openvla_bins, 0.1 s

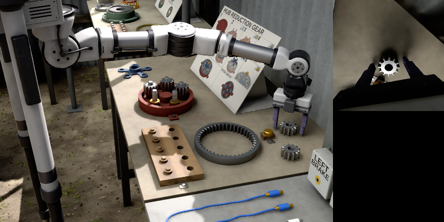R 397 51 1312, 2 86 50, 87 23 -43, 76. Base. Camera 726, -1 -87 -50

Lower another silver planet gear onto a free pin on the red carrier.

128 128 128 128 128 128 95 128 128 128
